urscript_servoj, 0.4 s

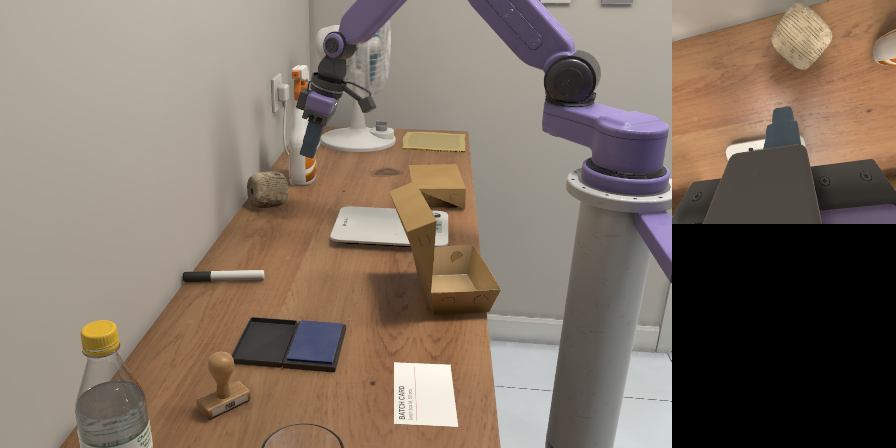R joints 56 -38 42 93 11 29 -25, 542 -237 140, 30 0 -96, -3 -100 -1, 0. Camera 289 1056 538, 14 -91 -39, -99 -15 0
servoj([0.9741, -0.6706, 0.7312, 1.6303, 0.1885, 0.5001, -0.4282])
rq_move(255)

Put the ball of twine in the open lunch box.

servoj([1.0824, -0.6594, 0.8662, 1.4837, 0.7118, 0.5356, -1.2507])
rq_move(160)
